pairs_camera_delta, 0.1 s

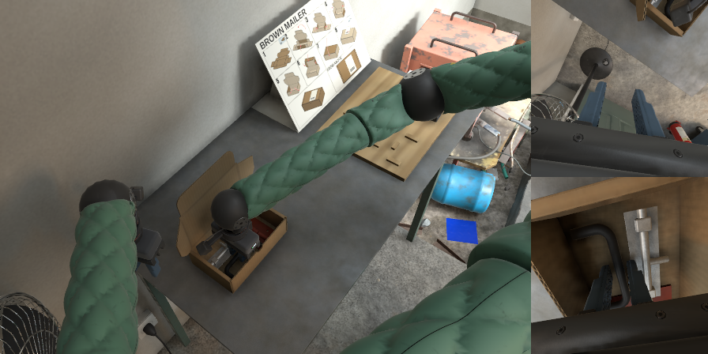R -68 191 1151, 2 58 81, -79 -49 37, 21. L -238 178 909, 8 62 78, 94 20 -26, 35. Camera 1041, -6 -61 -79

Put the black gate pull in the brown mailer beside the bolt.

R: position x=-1 y=-1 z=-2 rotation rx=+0.0 ry=-0.1 rz=+0.1 grip=+2 | L: position x=+0 y=+0 z=+0 rotation rx=-0.1 ry=+0.0 rz=+0.0
